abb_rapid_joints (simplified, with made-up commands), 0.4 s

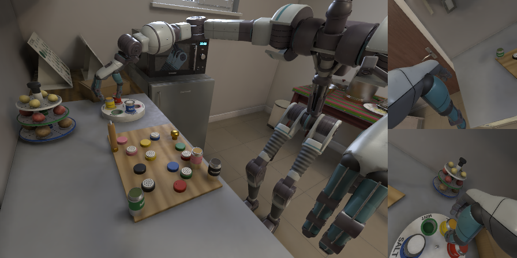R joints 103 73 -88 86 69 -46 30, 787 -597 921, 1 0 -100, 99 -16 1, 51, tips 21 23 153, 30 95 155, 5 94 154. L joints 82 60 -42 115 56 -86 42, 722 318 1079, 0 0 -100, -100 0 0, 119, tips 22 14 152, 30 -130 154, 6 -130 154. Torso joints 457. Base. Camera 1030 312 1311, -56 -63 -53, -78 61 10
T_ROB_R: MoveAbsJ [103.0,73.2,-88.1,85.5,69.2,-45.7,30.4], v10, fine, tool0;
T_ROB_R: g_MoveTo 51.4;
T_ROB_R: Set_thumb [21.2,22.6,152.7];
T_ROB_R: Set_index [29.8,94.8,154.9];
T_ROB_R: Set_middle [5.2,94.0,154.3];
T_ROB_L: MoveAbsJ [81.5,59.8,-42.0,115.1,55.9,-85.8,42.4], v10, fine, tool0;
T_ROB_L: g_MoveTo 119.0;
T_ROB_L: Set_thumb [21.6,13.5,151.9];
T_ROB_L: Set_index [29.9,-129.7,153.6];
T_ROB_L: Set_middle [5.8,-130.2,154.5];
Set_torso [456.9];
Set_base [0.0,0.0,0.0];

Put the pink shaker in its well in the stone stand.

T_ROB_R: MoveAbsJ [106.4,73.7,-89.3,96.6,64.4,-51.1,38.4], v300, fine, tool0;
T_ROB_R: g_MoveTo 52.4;
T_ROB_R: Set_thumb [21.3,22.6,152.7];
T_ROB_R: Set_index [29.5,94.9,154.9];
T_ROB_R: Set_middle [5.3,93.9,154.3];
T_ROB_L: MoveAbsJ [81.7,59.8,-41.9,115.2,55.9,-86.0,42.4], v10, fine, tool0;
Set_torso [455.9];
Set_base [0.1,-0.1,0.0];
